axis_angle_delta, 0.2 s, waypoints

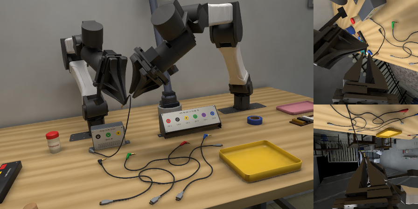R 284 -213 168, 77 44 -47, -55 83 -12, 6. L 304 -181 189, -16 -80 -58, 66 35 -67, 13. Camera 907 -266 329, -93 22 -28, 25 96 -9

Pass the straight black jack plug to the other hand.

right rotation: 0.18 0.74 -0.65 0.7; gripper: 0.2
left position: -0.3 -1.2 -1.0; rotation: -0.67 0.64 -0.37 0.2; gripper: 1.3
